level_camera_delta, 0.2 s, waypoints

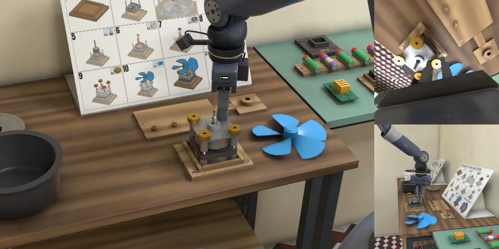R 81 678 1054, 0 100 0, 8 0 100, 22. Base. Camera 772, 1 56 83, 100 -1 0

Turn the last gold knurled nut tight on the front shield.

R500500499500550499515
